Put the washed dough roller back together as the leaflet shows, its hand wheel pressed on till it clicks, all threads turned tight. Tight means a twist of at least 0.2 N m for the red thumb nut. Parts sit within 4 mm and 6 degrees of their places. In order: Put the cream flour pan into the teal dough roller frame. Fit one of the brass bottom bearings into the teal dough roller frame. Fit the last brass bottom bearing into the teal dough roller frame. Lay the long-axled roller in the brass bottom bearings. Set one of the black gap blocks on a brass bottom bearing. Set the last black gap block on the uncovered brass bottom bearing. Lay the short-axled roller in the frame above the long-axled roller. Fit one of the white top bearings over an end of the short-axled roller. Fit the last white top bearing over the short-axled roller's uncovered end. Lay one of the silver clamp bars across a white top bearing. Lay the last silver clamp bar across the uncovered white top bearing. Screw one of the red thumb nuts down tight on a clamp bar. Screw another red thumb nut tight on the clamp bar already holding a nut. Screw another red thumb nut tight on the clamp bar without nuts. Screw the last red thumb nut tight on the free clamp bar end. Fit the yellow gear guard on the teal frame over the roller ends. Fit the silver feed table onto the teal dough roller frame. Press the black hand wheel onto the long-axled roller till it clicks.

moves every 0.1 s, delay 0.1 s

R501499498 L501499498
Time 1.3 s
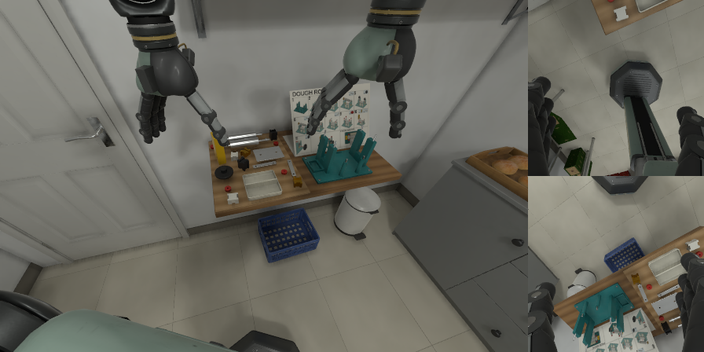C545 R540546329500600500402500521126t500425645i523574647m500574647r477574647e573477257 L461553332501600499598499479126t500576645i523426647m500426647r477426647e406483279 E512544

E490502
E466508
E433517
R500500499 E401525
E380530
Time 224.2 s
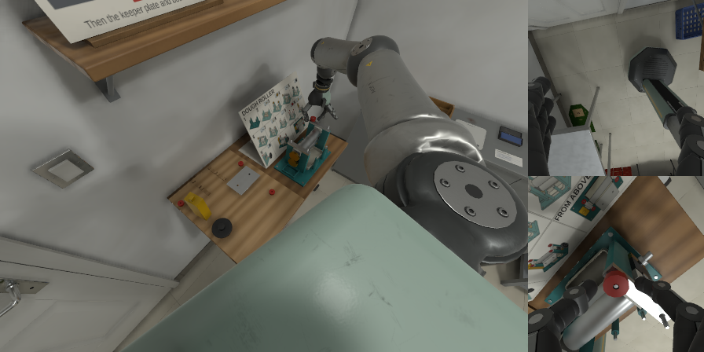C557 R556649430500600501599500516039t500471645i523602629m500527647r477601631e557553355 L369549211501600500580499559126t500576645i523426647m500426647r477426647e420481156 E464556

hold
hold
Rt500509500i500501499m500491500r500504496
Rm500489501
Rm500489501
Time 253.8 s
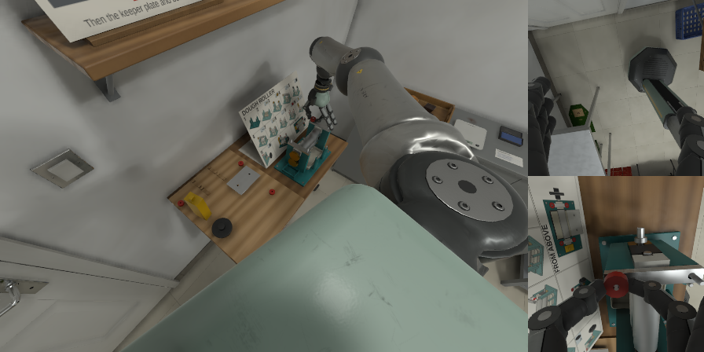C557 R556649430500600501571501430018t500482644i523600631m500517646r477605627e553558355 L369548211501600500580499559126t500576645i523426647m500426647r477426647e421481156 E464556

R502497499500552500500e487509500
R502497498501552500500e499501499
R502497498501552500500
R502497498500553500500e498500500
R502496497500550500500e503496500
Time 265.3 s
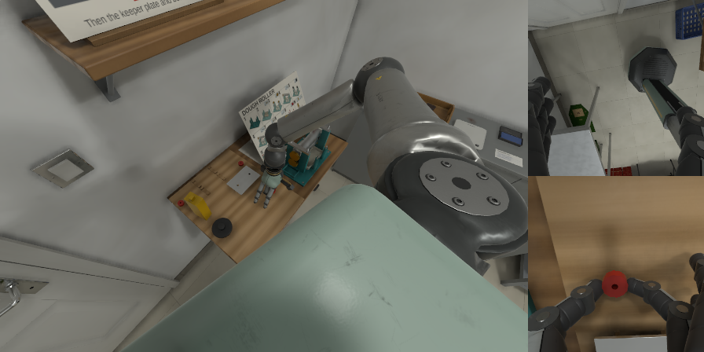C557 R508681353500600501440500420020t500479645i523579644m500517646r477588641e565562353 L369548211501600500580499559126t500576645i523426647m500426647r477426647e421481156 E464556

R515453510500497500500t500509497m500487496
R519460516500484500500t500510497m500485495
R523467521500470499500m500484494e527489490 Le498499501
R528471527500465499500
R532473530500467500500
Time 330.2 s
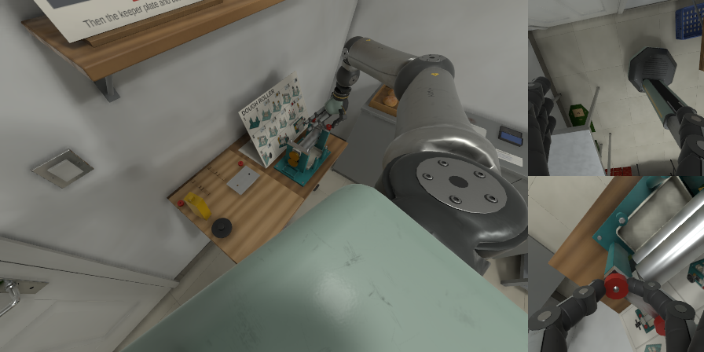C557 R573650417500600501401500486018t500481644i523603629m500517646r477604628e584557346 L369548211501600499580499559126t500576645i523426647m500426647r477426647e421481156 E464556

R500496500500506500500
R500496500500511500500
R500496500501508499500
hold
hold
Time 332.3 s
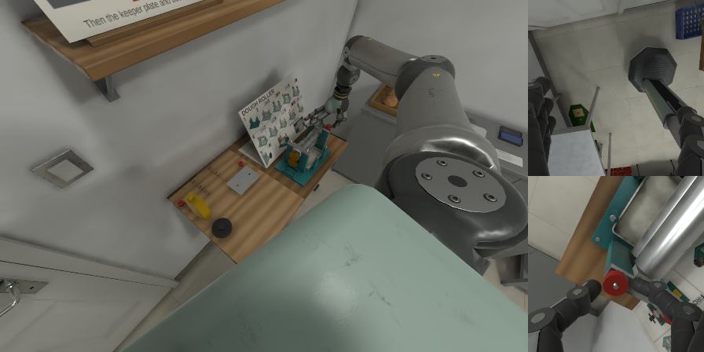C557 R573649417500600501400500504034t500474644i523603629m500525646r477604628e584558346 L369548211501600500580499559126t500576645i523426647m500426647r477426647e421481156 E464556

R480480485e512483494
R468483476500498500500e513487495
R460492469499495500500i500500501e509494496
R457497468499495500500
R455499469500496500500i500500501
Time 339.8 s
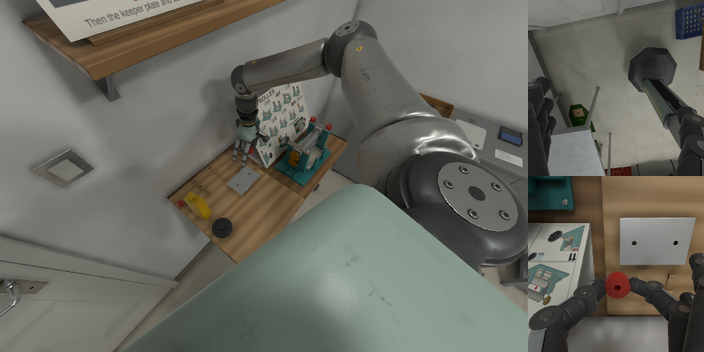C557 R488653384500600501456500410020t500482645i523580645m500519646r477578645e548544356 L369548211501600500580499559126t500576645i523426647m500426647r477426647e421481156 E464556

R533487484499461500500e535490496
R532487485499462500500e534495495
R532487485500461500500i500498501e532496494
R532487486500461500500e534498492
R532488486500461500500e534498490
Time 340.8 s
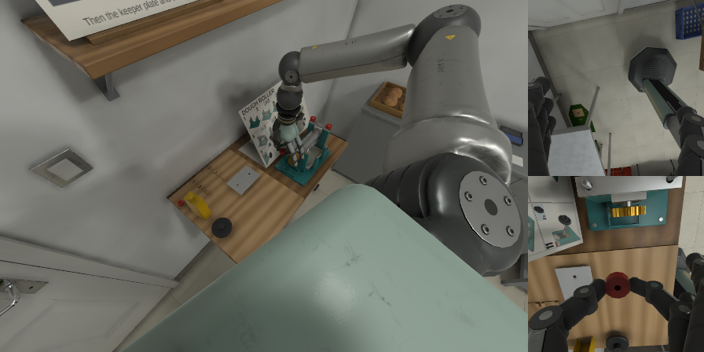C557 R518641374500600500582500443020t500482645i523578645m500519646r477577645e580539348 L369548211501600500580499559126t500576645i523426647m500426647r477426647e421481157 E464556

R520495520500461499500
R516496527500461500500
R512499529500461500500
R508500528501461500500
R506501523501464500500
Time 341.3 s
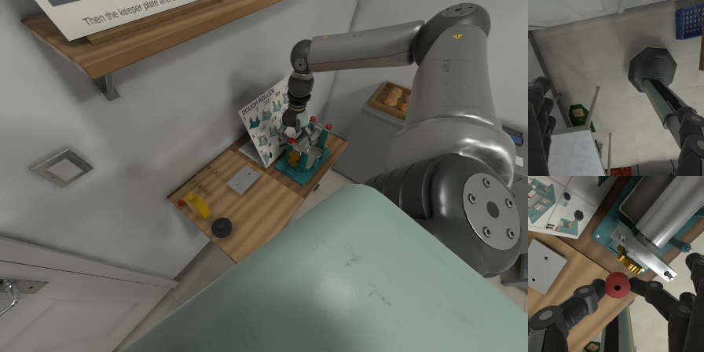C557 R527639388500600500598500520020t500482645i523578645m500519646r477577645e581538347 L369548211501600500580499559126t500576645i523426647m500426647r477426647e421481156 E464556

R506506521501474500500e491504505
R505510518501487500500e490510506
R503507510e493507504
R502502502500499500500e499503501
R501499499
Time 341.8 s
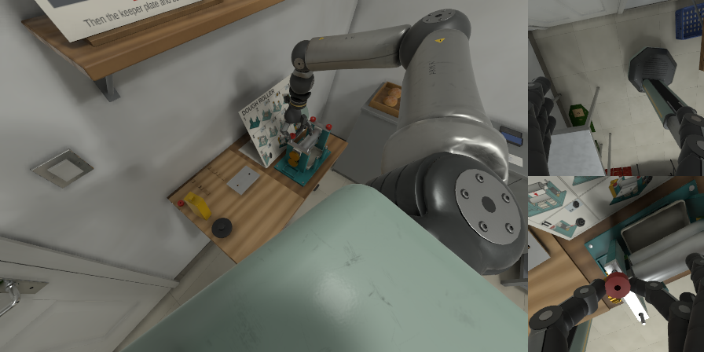C557 R529643396500600500590500544020t500482645i523578645m500519646r477577645e578541349 L369548211501600500580499559126t500576645i523426647m500426647r477426647e421481156 E464556

hold
R500499499501500500500i500506497r500506497
R500499499i500507497r500507497
Ri500507496r500507496
Ri500507496r500507496
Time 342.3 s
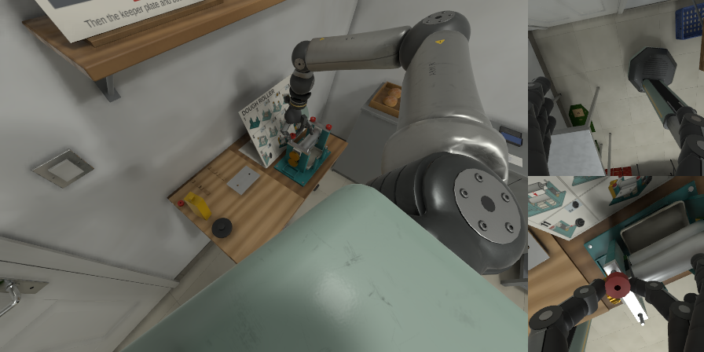C557 R529643396500600501590499544020t500482645i523584642m500519646r477584643e578541349 L369549211501600500580499559126t500576645i523426647m500426647r477426647e421481156 E464556

Ri500507496r500507496
Ri500507496r500507496
Ri500506496r500506496
Ri500506496r500506496
hold
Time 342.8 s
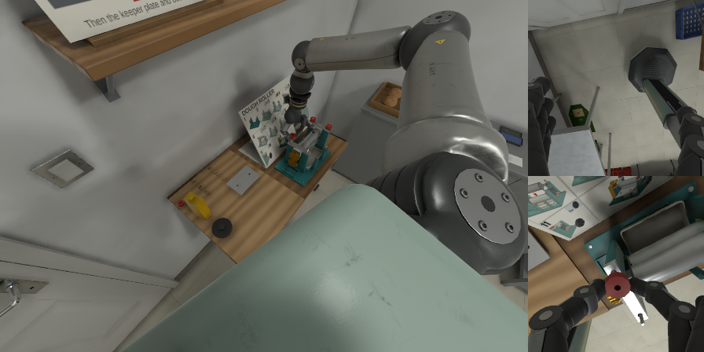C557 R529643396500600501590499544020t500482645i523592637m500519646r477592638e579541349 L369548211501600500580499559126t500576645i523426647m500426647r477426647e421481156 E464556

hold
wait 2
R499498498
hold
R500499498
hold
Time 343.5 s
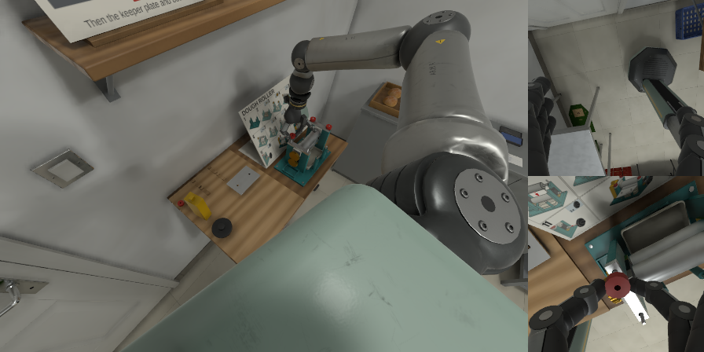C557 R529643396500600501590499544020t500482645i523596635m500519646r477596635e579541349 L369549211501600500580499559126t500576645i523426647m500426647r477426647e421481156 E464556

hold
R499502498
R499504497499500500500
R499503498
R500502499
R501503498
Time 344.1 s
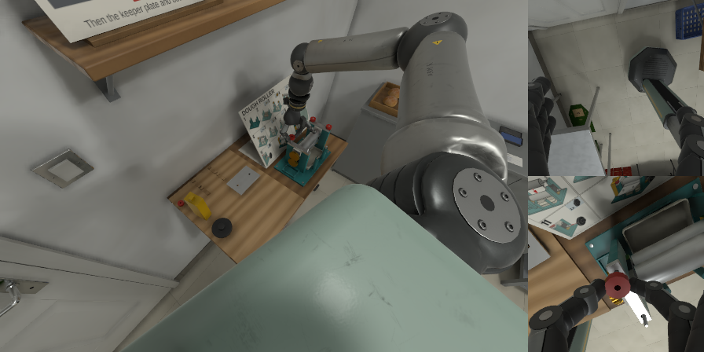C557 R528645396500600500590500544020t500482645i523596635m500519646r477596635e578542349 L369548211501600500580499559126t500576645i523426647m500426647r477426647e421481156 E464556

R501503498
hold
R500500499
hold
hold
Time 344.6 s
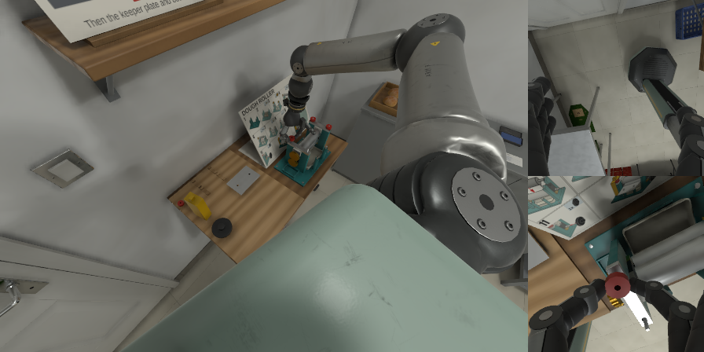C557 R528646396500600500590500544020t500482645i523596635m500519646r477596635e577542349 L369548211501600500580499559126t500576645i523426647m500426647r477426647e421481156 E464556

R500502499
R500505499
R500505499
R501503500501504500500
R501501500501522500500
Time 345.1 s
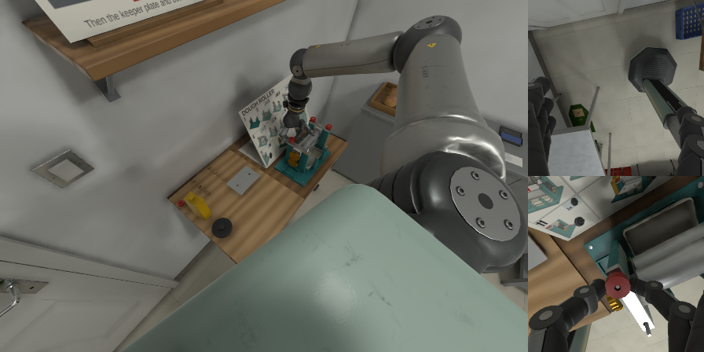C557 R528649396500600500591500542020t500482645i523596635m500519646r477596635e577543350 L369548211501600500580499559126t500576645i523426647m500426647r477426647e421481156 E464556

R500499500500541500500
R500500500500551500500
R501500500500552500500
R501499500500552500500e500504500
R501499499500552500500
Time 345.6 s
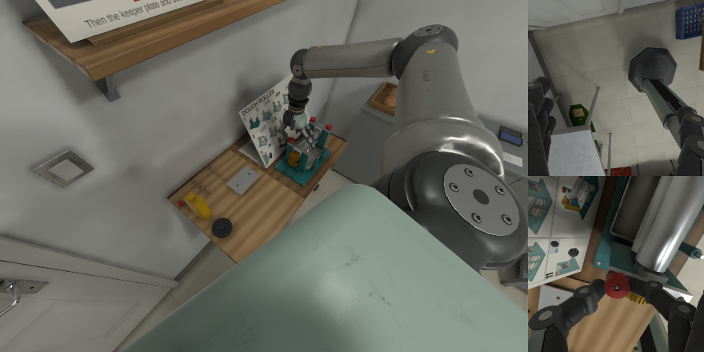C557 R528648396500600500590500455020t500482645i523596635m500519646r477596635e578546349 L369548211501600500580499559126t500576645i523426647m500426647r477426647e421481156 E464556

R501499499500551499500
R501499499500551499500
R501499499501553500500
R501499499501552500500e500502500
R501499499500551500500
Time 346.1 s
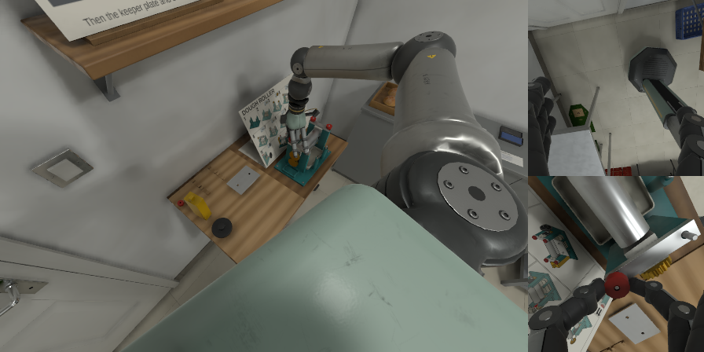C557 R528648396501600500512500401020t500481645i523596635m500519646r477596635e579549349 L369548211501600500580499559126t500576645i523426647m500426647r477426647e421481156 E464556

R501499499500551500500
R501499498500552500500
R501499498500553500500
R501499498500552500500
R500499498501552500500e499501501
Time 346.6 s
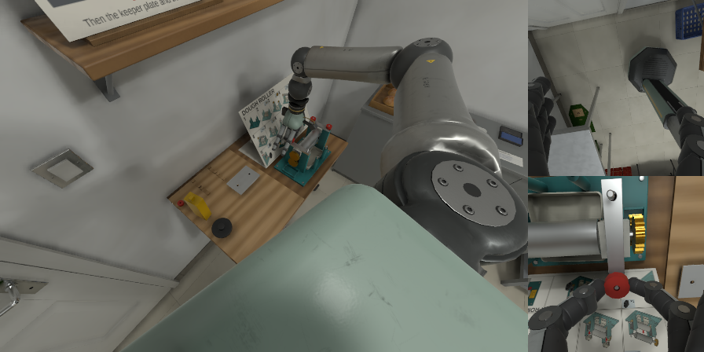C557 R528649396501600500431500428020t500481645i523596635m500519646r477596635e579551349 L369548211501600500580499559126t500576645i523426647m500426647r477426647e421481156 E464556

R500499498501552500500
R500499499500552500500
R500499499500552500500
R499499499500552500500e497497501
R499499499501552501500
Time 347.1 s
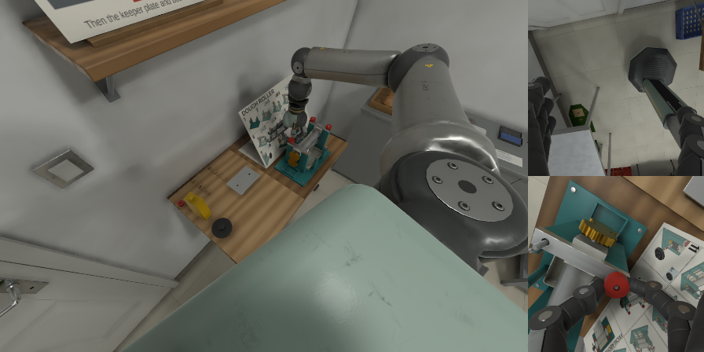C557 R528649396501600500404501528020t500481645i523596635m500519646r477596635e579553349 L369549211501600500580499559126t500576645i523426647m500426647r477426647e420481156 E464556

R499499499501551500500
R499499499500552500500e498501500
R499499499500552501500e499498501
R499499499501552501500
R499499500501552500500
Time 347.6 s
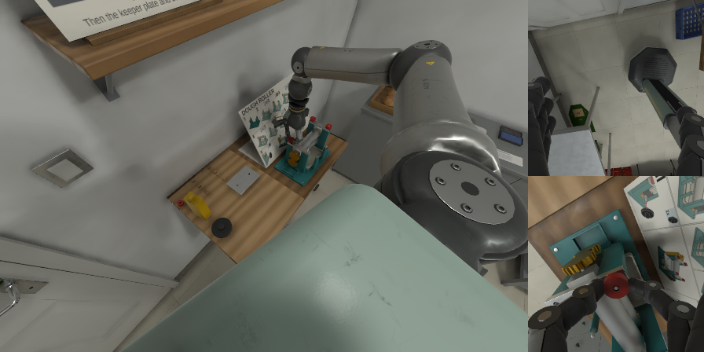C557 R528648396500600500460500592020t500481645i523596635m500518646r477596635e579552349 L369548211501600500580499559126t500576645i523426647m500426647r477426647e421481156 E464556

R499499500500553500500e498503500
R499499500500549500500
R499499500501530500500
R499499500501510500500
hold
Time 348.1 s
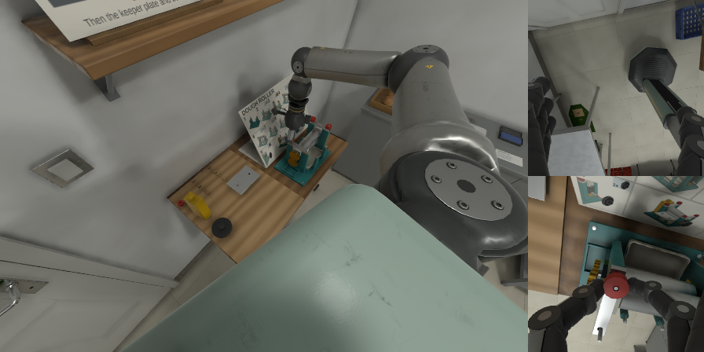C556 R528649396501600500535500594020t500481645i523596635m500518646r477596635e580554349 L369548211501600500580499559126t500576645i523426647m500426647r477426647e421481156 E464556

hold
R500499501500498501500t500506498i500501499m500492497r500501499
R500499501500497500500t500501500i500501500m500499500r500499500
R500499500501494500500t500499500m500501500r500501500
R499500499501487500500
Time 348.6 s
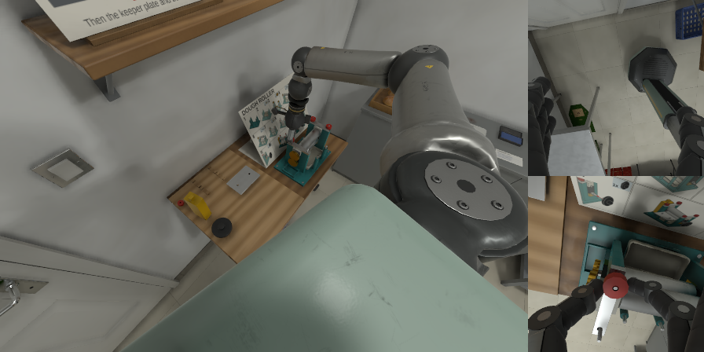C556 R528649396501600500531500595022t500479645i523596635m500519646r477595635e580554349 L369548211501600500580499559126t500576645i523426647m500426647r477426647e421481156 E464556

R500500498500471500500t500499500i500501500m500501500r500501500
R501500498499454500500m500501500e497495502
R501500498500447500500t500495500m500504500r500499501
R500499499500446500500t500491500i500502498m500508500r500503498
R501499499500445500500t500493500i500505496m500506500r500505496
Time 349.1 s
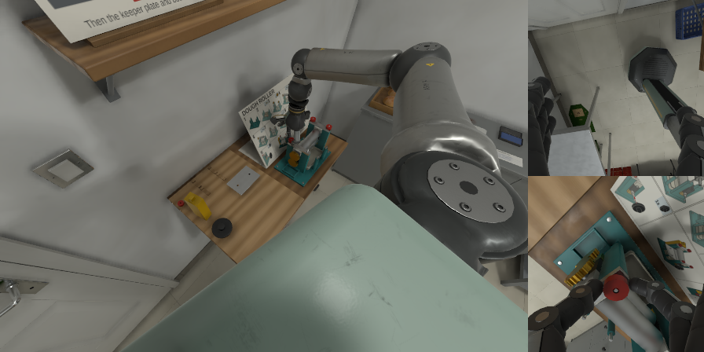C557 R528649395501600500452500588031t500475645i523596635m500524647r477597634e580553349 L369549211501600500580499559126t500576645i523426647m500426647r477426647e421481156 E464556

R501499499500446500500i500504497r500505496e498494501
R501499498500446500500i500506495r500504497
R499499499500447500500
R500499499500446500500
R501499498500446500500e497493501
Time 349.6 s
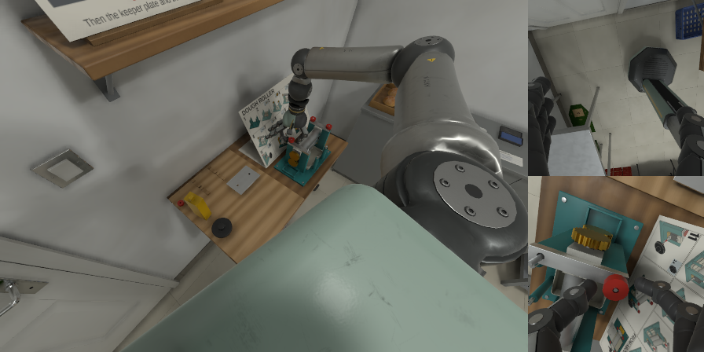C557 R528649395500600500401500515039t500471645i523602630m500527647r477602630e579551349 L369548211501600500580499559126t500576645i523426647m500426647r477426647e421481156 E464556

R501499498500445500500i500501499 Le499499501
R500500498500446500500e495494501
R500500498500447499500
R499498500500446500500
R500499499500445500500
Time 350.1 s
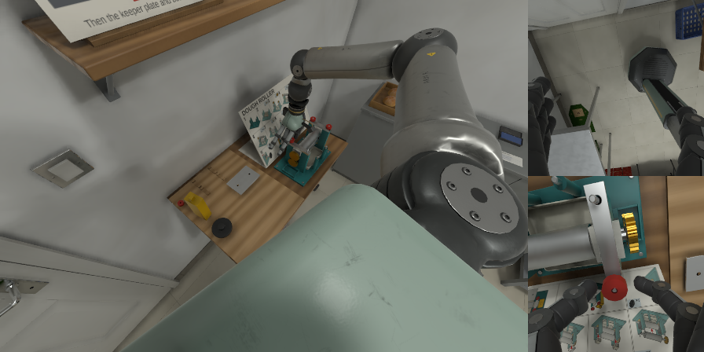C557 R528649395501600500437501422039t500471645i523601630m500527647r477602630e578548349 L369548211501600500580499559126t500576645i523426647m500426647r477426647e421481156 E464556

R501499499500447500500e497493501
R501499498500447500500
R500499499500446500500
R500499499500446500500
R500499499500446500500
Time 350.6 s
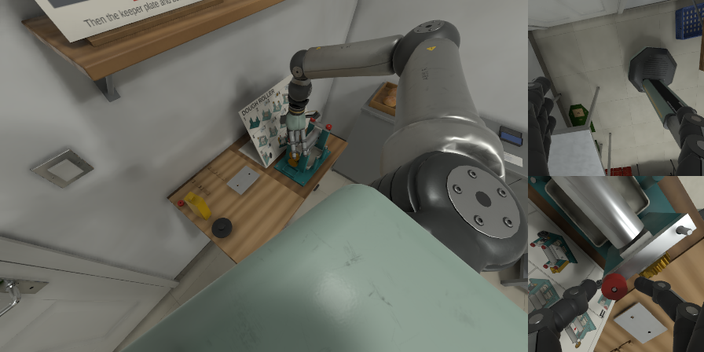C557 R528649395501600500543500410039t500471645i523601630m500527647r477602629e577544350 L369548211501600500580499559126t500576645i523426647m500426647r477426647e421481156 E464556

R500499499500446500500
R501499499500446500500e501502500
R501499498500446500500
R501500498500446500500
R500499499500446500500e498502501
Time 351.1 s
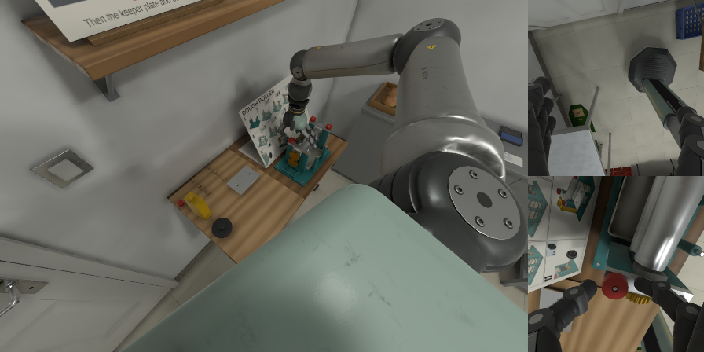C557 R528649395501600500598499481039t500471645i523601630m500527646r477602629e577544350 L369548211501600500580499559126t500576645i523426647m500426647r477426647e421481156 E464556

R500499499500446500500
R501499499500446500500
R500499499500450501500
R500499499500468500500
hold
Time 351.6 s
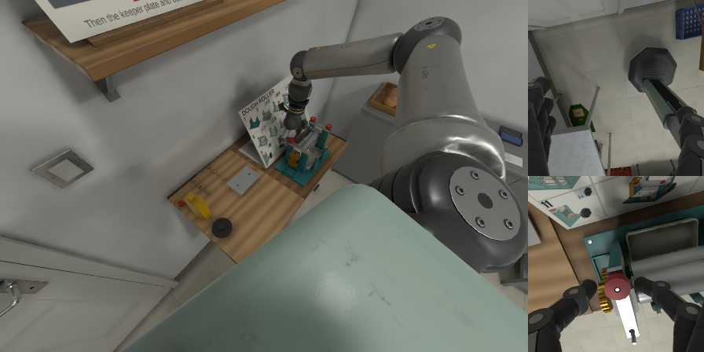C557 R528649395500600500572499569039t500471645i523601630m500527646r477602629e577544350 L369549211501600500580499559126t500576645i523426647m500426647r477426647e421481156 E464556

R500499498500499500500
hold
Rt500509500i500502498m500491500r500501499
R501499499t500510500m500489502
Rm500489501
Ri500503497m500489500r500501499
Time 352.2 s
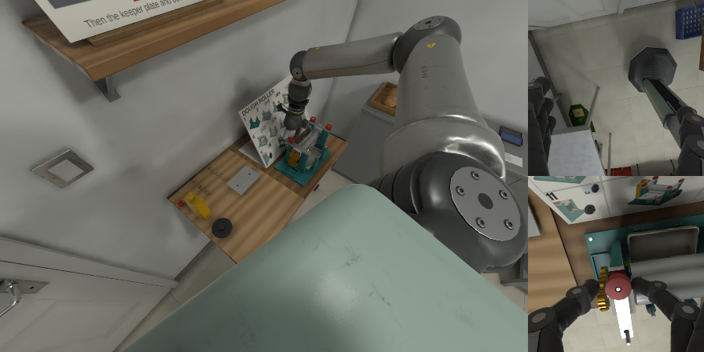C557 R528649395501600500569499572029t500476645i523601630m500522647r477603629e577543350 L369548211501600500580499559126t500576645i523426647m500426647r477426647e421481156 E464556

Rm500486499
Rt500503499m500486498
Rt500504498
Rt500506498
Rt500507497
Rt500508497
Rt500509497
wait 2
R499499499500522500500
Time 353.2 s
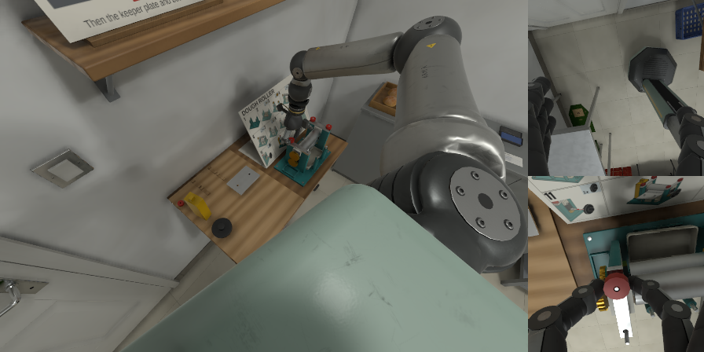C557 R529649395501600500569499572021t500481645i523601630m500519650r477604628e577543350 L369548211501600500580499559126t500576645i523426647m500426647r477426647e421481156 E464556

R499499499500544500500
R500499499500551500500
R500498500500552500500
R501498500501552500500e499502500
R501499499501552500500t500500501
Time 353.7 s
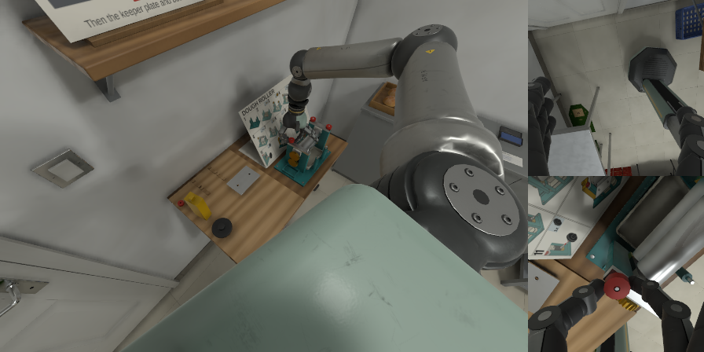C557 R528649396501600500600499499022t500480645i523602630m500520651r477604628e578546350 L369548211501600500580499559126t500576645i523426647m500426647r477426647e421481156 E464556

R500499496500552500500
R499499493499552501500t500499501
R496499491499552501500t500501500
R491498490499552501500
R487497491500552502500t500501499
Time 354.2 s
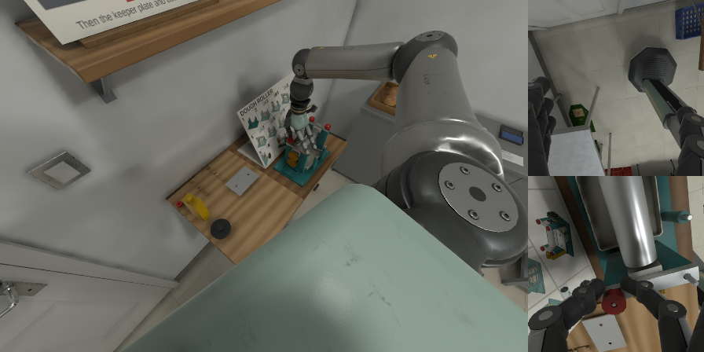C557 R530650396502600501554499416012t500480646i523602630m500509647r477604628e577549348 L369548210501600499580500559126t500576645i523426647m500426647r477426647e419481155 E464556

R488499495500553501500e497504502
R490500499500552502500e498503502
R491500501501551502500t500504498e500505500
R491500503501551502500t500506497e499505501
R492500504501552501500t500507497e497504500
